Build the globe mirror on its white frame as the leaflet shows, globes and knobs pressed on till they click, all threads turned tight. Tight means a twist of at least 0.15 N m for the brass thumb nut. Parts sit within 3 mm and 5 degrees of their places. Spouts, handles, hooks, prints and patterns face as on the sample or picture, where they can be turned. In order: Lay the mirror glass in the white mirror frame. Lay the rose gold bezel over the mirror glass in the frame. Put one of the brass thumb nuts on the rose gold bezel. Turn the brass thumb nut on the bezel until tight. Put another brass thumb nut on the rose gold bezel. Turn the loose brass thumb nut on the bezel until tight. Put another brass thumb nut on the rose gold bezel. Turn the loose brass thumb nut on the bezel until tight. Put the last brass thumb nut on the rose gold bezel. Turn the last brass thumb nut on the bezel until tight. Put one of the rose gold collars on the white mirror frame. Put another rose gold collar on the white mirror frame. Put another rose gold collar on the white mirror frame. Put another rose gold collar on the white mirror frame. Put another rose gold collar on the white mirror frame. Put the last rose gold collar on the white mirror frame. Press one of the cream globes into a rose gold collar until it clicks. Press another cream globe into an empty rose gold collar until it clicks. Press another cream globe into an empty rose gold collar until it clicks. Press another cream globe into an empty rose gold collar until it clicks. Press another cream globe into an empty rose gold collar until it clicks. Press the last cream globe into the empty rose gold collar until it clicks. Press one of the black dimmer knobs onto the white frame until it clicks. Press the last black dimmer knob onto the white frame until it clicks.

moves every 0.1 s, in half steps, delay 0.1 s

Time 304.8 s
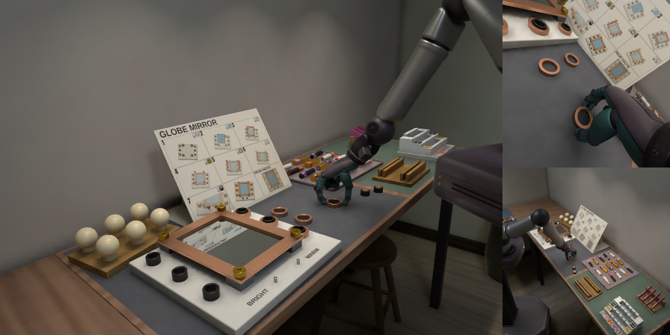C518 R557604491500600500407500536044t515517625i524575626m506576626r490540566l479539560e627476477

Rt500501500i499498500m500499500
Rt501507499i499496499m500497499r500500499l500500499
R500500498t501514497i499493498m500494498r500500497l501500497
R499494498t501518496i499491498m500492497
R490472489500498500500r500500497l501501497
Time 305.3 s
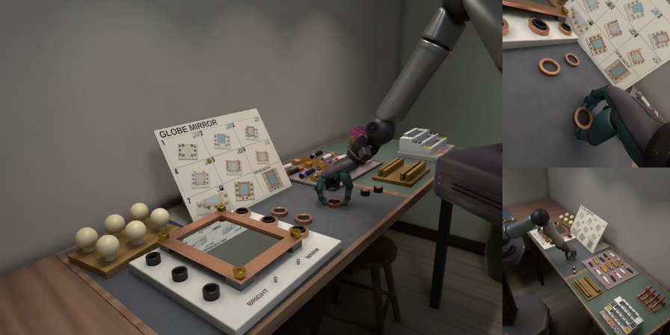C518 R557604491500600500407500536041t515518624i524574625m506574625r490540563l479539557e627476476

R479448476t501518497i499490499m500491498r500500497l501501497
R452434453502500500500i499490498r500500497
R429438430502504500500r500500497l500500498
R409450413500512500500
R401464402500518500500m500492498r500501497l500500498e359446406
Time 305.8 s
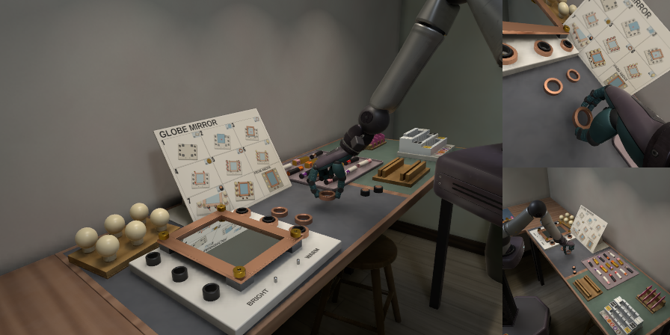C518 R546593481500600500407500538040t515518624i524573625m506573625r491540559l479540554e614464466

R398474399500522500500e353456390
R398478399500524500500
R396480399500522500500r499501499l500501499
R396482397502520500500
R394484397502514500500
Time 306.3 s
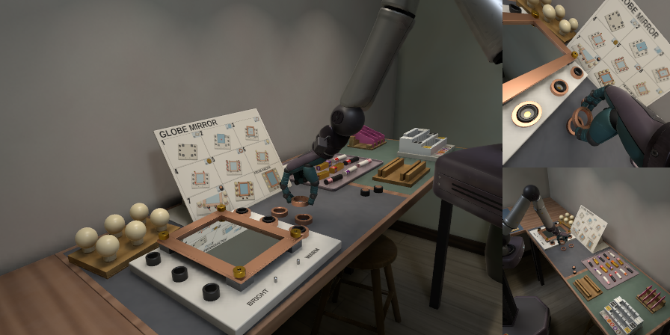C518 R525589461500600499415501552040t515518624i524573625m506573625r490542557l479541552e586457441

R394486397502506500500r500501499l500501499
R394486397500494500500
R395488395500484502500
R395488395500474502500
R395490395502466500500
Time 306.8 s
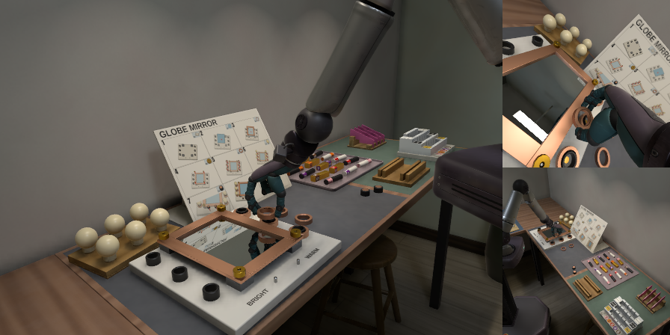C518 R500587438500600500411500546040t515518624i524573625m506573625r490542556l478542551e570459415

R397492395502460500500
R397494395500454500500
R396496397500454502500
R396498399500454502500
R396502399500458502500
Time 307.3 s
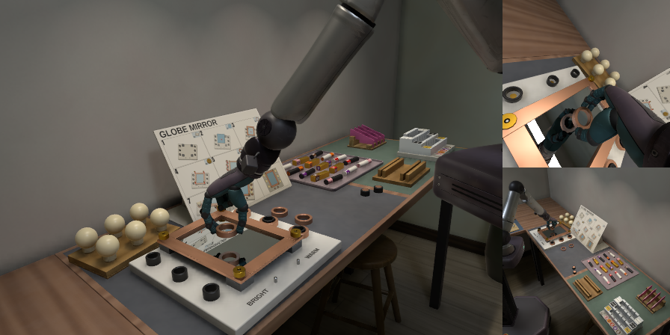C518 R478586417500600500401500516040t515518624i524573625m506573625r490542556l478542551e563466404

R399508402500466500500
R415520414500476500500
R433530431500486502500
R459526457500492502500
hold
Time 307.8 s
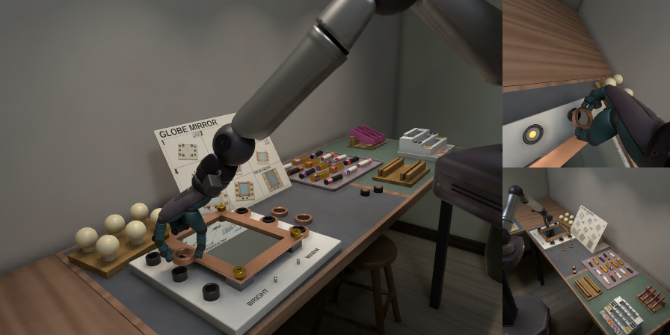C518 R462591402500600500400500502040t515518624i524573625m506573625r490542556l478542551e555478396

hold
hold
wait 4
R501498502
hold
hold
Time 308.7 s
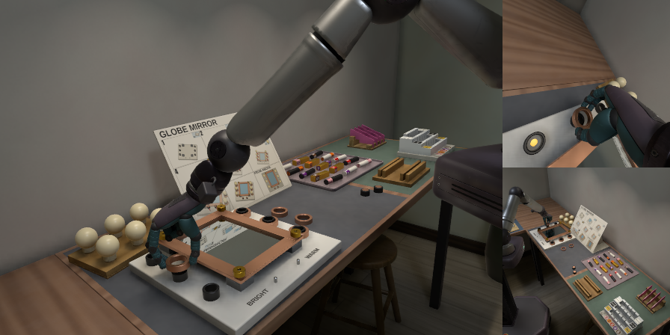C518 R462591402500600500400500502040t515518624i524573625m506573625r490542556l478542551e554479396

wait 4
R504506499
R504516499
R504522499
R502524500
R502524499
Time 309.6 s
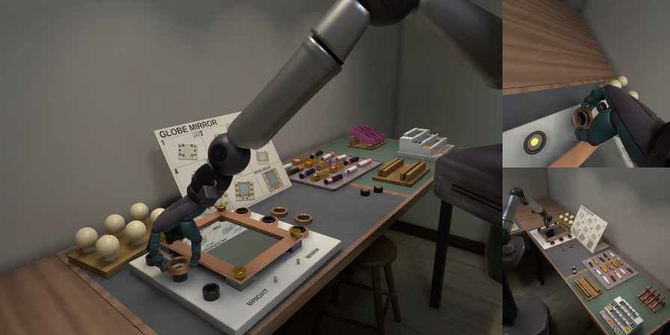C518 R462594402500600500400500502040t515518624i524573625m506573625r490542556l478542551e553481397

R502526499
R502518499
hold
hold
hold
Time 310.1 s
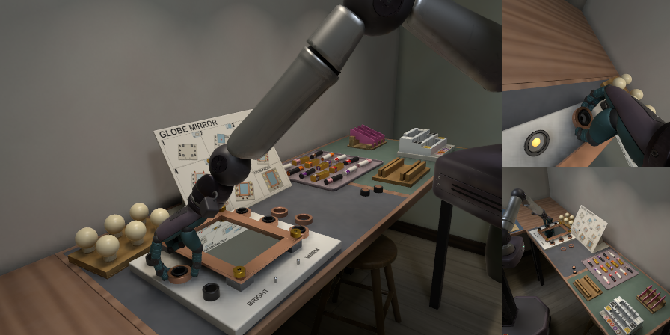C518 R462598402500600500400500501040t515518624i524573625m506573625r490542556l478542551e552483398

hold
Rt501509499i500496500m500496499
Rt501500500i500499500m500499500
R502496499t500498500i500502500m500502500
R502490500t500496500i500504500m500504500
R506464501t500493500i500509500m500509500r500499502l500499501
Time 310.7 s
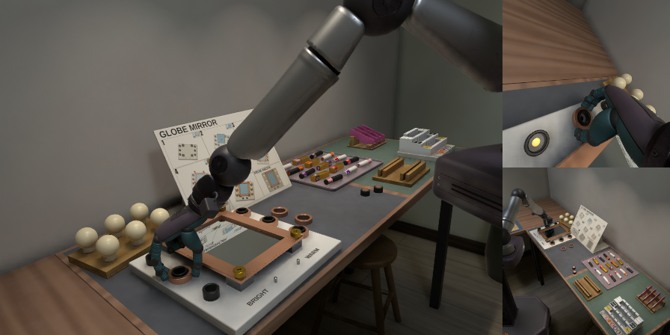C518 R462597402500600500400500502047t515514625i524577626m506577625r490542556l478542551e552483398

R511436507t500495500r500498506l501498505e523460483
R527412523m500504500r500500505l500499504
R547408543i499501500r500499503l500499503
R571432568r500500502l500499504
R590462585t500501500r500500502l501499504
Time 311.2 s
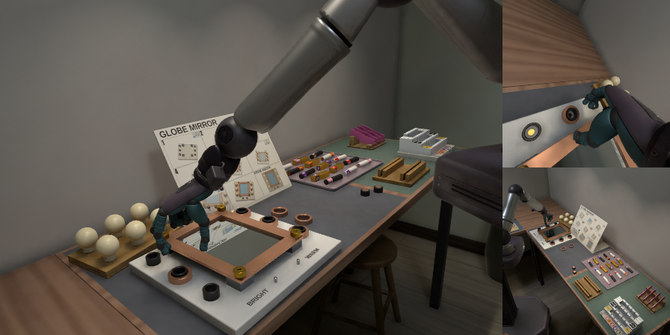C518 R470582410499600500400499502058t515510625i523583626m506583625r490541562l478539557e560470401

R600492594r500500502
R603504597r500500502
R605512597r500500502l500500501
R606514595r500500502
R606516595
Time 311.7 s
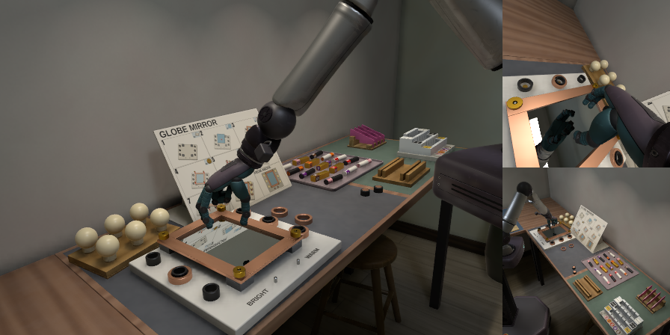C518 R491584430500600500400500502057t515511625i523583626m506583625r490541565l478539560e572462429

R603518597
R603520597
R605522597
R605522597
R603524597
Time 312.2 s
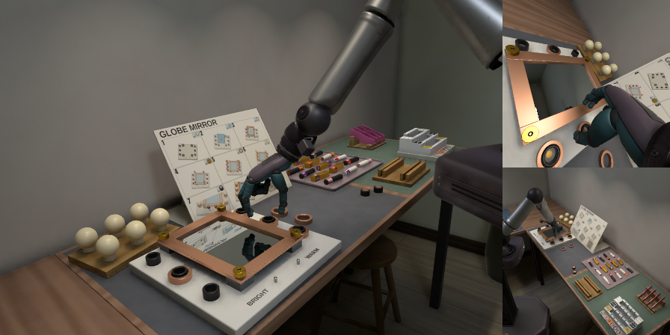C518 R513588450500600500400500501057t515511625i523583626m506583625r490541566l478539560e590465455

R602530594
R598534591
R584544575
R565548560
R539538535
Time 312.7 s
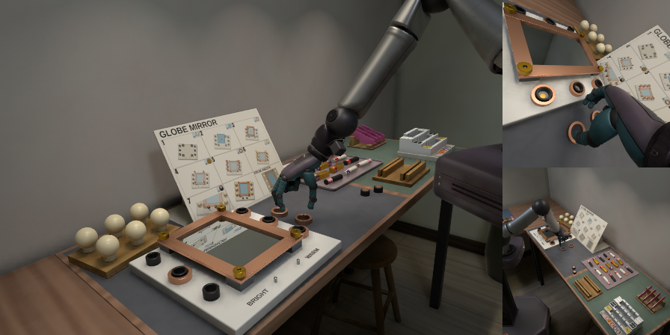C518 R530597467500600500400500501057t515511625i523583626m506583625r490541566l478539560e609473472

R520522518
hold
hold
hold
R504510499
R505524497
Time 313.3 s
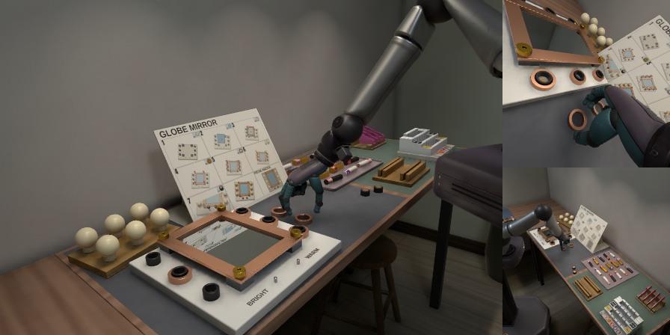C518 R531599468500600500400500501057t515511625i523583626m506583625r490541566l478539560e612476474

R507530498
R505528497
hold
R502508499
hold
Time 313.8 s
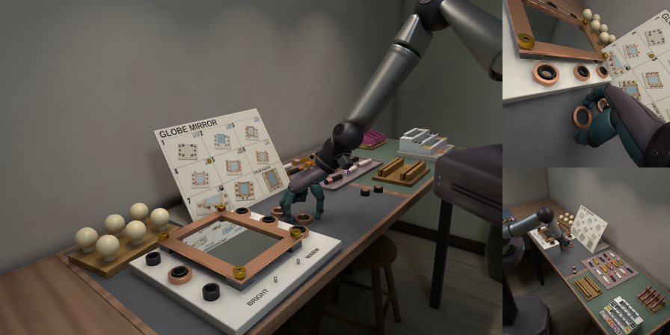C518 R532604468500600500400500501057t515511625i523583626m506583625r490541566l478539560e611481477

hold
hold
R500498498t500505500i500496500m500495500
R501498496
Rt500505500i500495500m500495500
Rt500504500i500495500m500495500
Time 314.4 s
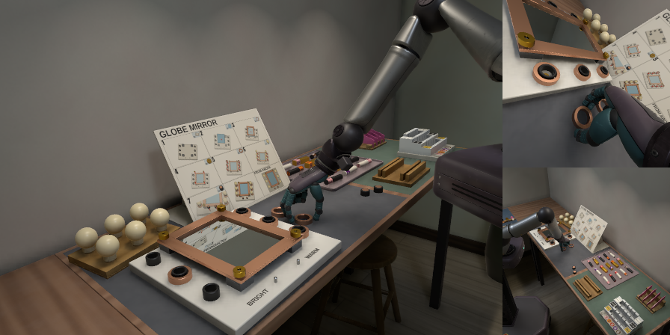C518 R531604468500600500400500501048t515516625i523579626m506578625r490541566l478539560e611481477

Rt500504500i500494500m500495500
Rt500504500i500494500m500495500
Rt500501500i500499500m500499500
Rt500508499i500497499m500497499r500500499l500500499
Rt501515497i500494498m500494498r500500497l501500497
R499494498t501519496i499492498m500492497
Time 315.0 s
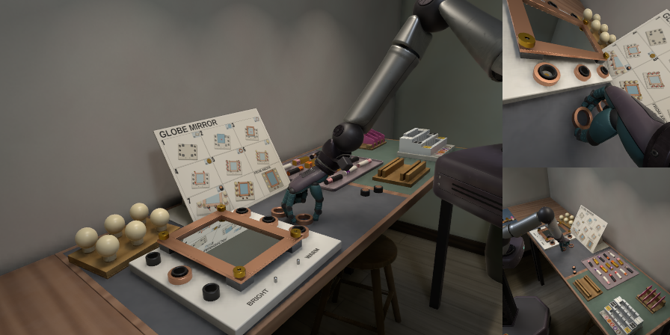C518 R532604468500600500400500501041t515518625i524574625m506574625r490541564l479539558e611481477

R488474491t501517497r500500497l501501497
R472450480t501518497i499490499m500490498r500500497l501501497
R445432465
R422424451r500500497l500500498
R404428440
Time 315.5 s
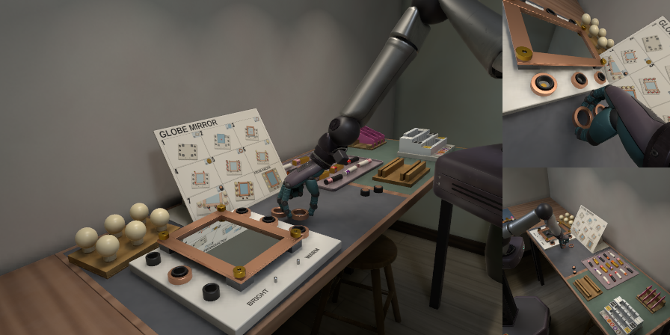C518 R524595463500600500400500502040t515518625i524573626m507573626r490541560l479540554e604472469

R393434435t502519496m499491497r500501497l500500498
R387444432
R384452429
R383462427t501518496r499501499l500501499
R381468426
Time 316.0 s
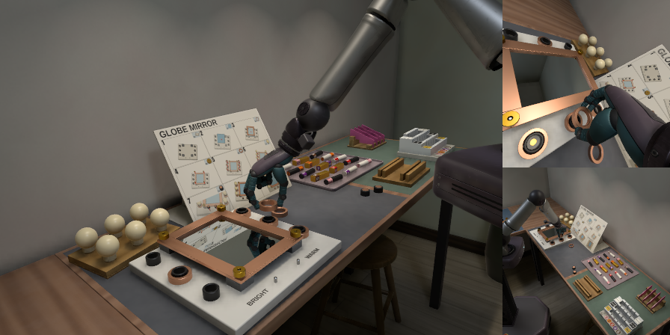C518 R503585451500600500400500501040t515518625i524573626m506573625r490541557l479540552e584464448

R381474426e405506381
R379478426
R379486426t501519496i499491498r500501499l500501499
R379492426
R379500426
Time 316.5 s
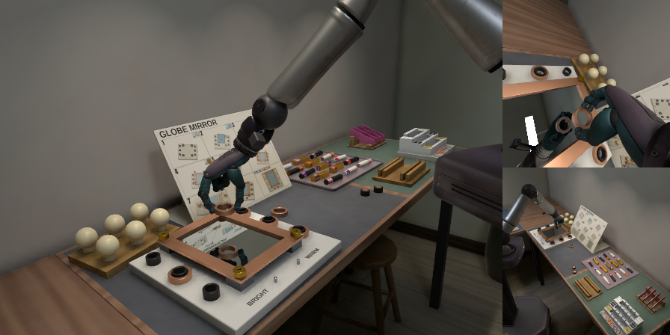C518 R477581436500600500400500502040t515518624i524573626m506573625r490543556l478541551e565468425

R381510424
R383522427
R388534430
R406546441
R429552453
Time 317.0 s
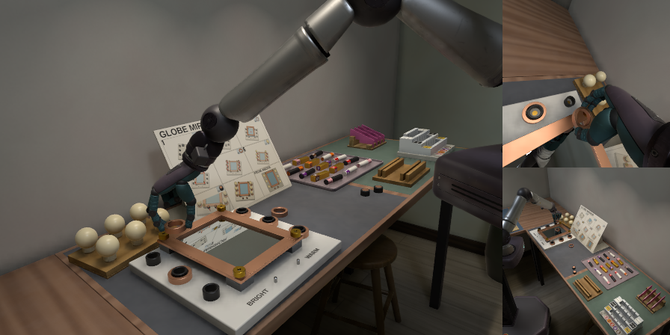C518 R452585422500600500400500502040t515518624i524573626m506573625r490543556l478542551e551486408

R460538471
R483520487
hold
hold
R502500499
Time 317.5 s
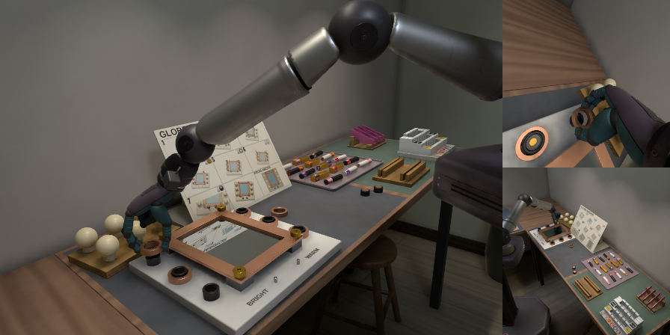C518 R445591417500600500400500502040t515518624i524573626m506573625r490543556l478542551e548493405

hold
hold
hold
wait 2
R502508499
R502518499
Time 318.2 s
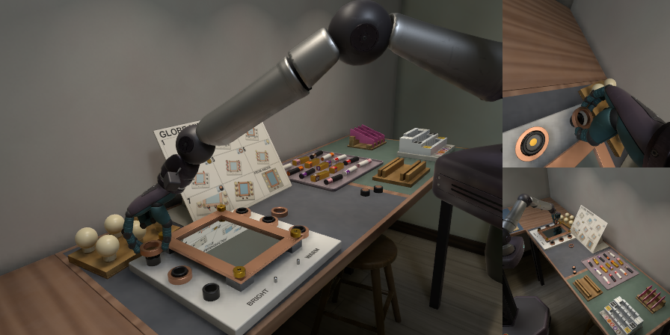C518 R445592417500600500400500502040t515518624i524573626m506573625r490543556l478542551e547494405

R502524499
R502524500
R502524500
R502526500
R502518499
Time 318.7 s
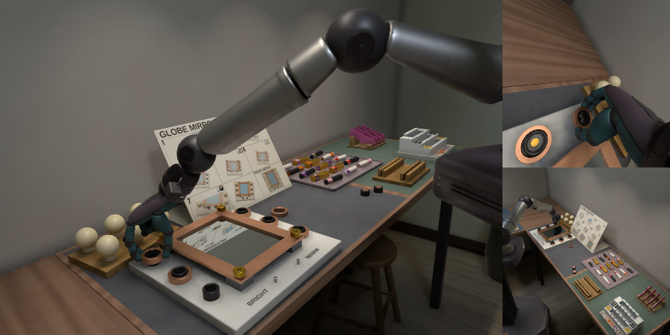C518 R445597417500600500400500502040t515518624i524573626m506573625r490543556l478542551e546498406

hold
hold
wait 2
Rt500514498i499493499m501494498
Rt500505500i500498500m500498500
R504498501t500499500i500501500m500501500
